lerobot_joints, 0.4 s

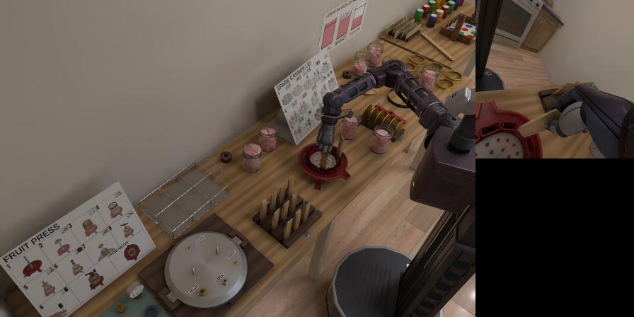R joints 99 51 -108 104 126 -54 -64, 442 -109 184, 4 2 -100, -19 98 2, 4, tips 13 30 105, 19 47 105, 5 46 105, -8 34 51, -18 34 46. Torso joints 641. Base. Camera 341 1029 1331, 26 -62 -74, -92 -39 0
{"j1.pos": 98.8, "j2.pos": 51.2, "j3.pos": -108.2, "j4.pos": 103.9, "j5.pos": 125.7, "j6.pos": -54.2, "j7.pos": -64.4, "grip.pos": 5, "thumb_x.pos": 12.8, "thumb_y.pos": 30.1, "thumb_z.pos": 104.7, "index_x.pos": 19.5, "index_y.pos": 47.3, "index_z.pos": 105.3, "middle_x.pos": 4.8, "middle_y.pos": 45.8, "middle_z.pos": 105.3, "ring_x.pos": -7.9, "ring_y.pos": 34.2, "ring_z.pos": 51.1, "little_x.pos": -17.9, "little_y.pos": 33.9, "little_z.pos": 45.7, "t1.pos": 640.9, "forward.pos": 0.0, "left.pos": 0.0, "turn_left.pos": 0.0}

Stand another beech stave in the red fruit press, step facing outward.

{"j1.pos": 97.7, "j2.pos": 50.0, "j3.pos": -107.7, "j4.pos": 102.4, "j5.pos": 126.0, "j6.pos": -54.7, "j7.pos": -66.0, "grip.pos": 0, "thumb_x.pos": 12.4, "thumb_y.pos": 35.7, "thumb_z.pos": 102.8, "index_x.pos": 19.9, "index_y.pos": 45.2, "index_z.pos": 104.3, "middle_x.pos": 4.8, "middle_y.pos": 43.7, "middle_z.pos": 104.5, "ring_x.pos": -8.0, "ring_y.pos": 33.4, "ring_z.pos": 51.9, "little_x.pos": -17.7, "little_y.pos": 34.0, "little_z.pos": 45.6, "t1.pos": 641.0, "forward.pos": 0.0, "left.pos": -0.1, "turn_left.pos": 0.0}
